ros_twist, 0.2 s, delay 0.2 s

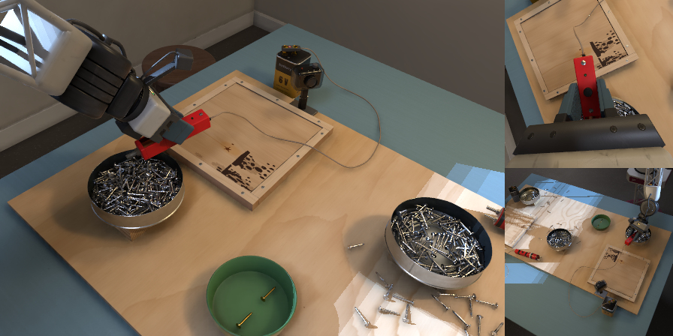R 938 224 134, 63 -19 -75, -28 -96 0, 28. Camera 571 -215 601, 57 42 -70, 64 -77 6

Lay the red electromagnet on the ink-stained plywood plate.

twist: {linear: {x: 0.224, y: 0.036, z: -0.033}, angular: {x: 0.01, y: 0.17, z: 0.14}}
gripper: {position: 0.000}
